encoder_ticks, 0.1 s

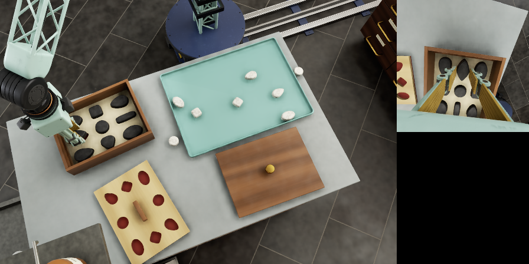R joints 47 61 60 0 59 -143, 718 -747 60, 0 0 -100, -100 -9 0, 43. Torso joints 155. Camera 1200 -471 1083, -31 10 -94, 35 94 -2
2587,2746,2733,2048,2716,425,43,155

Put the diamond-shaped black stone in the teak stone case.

2587,2750,2739,2047,2702,425,37,155
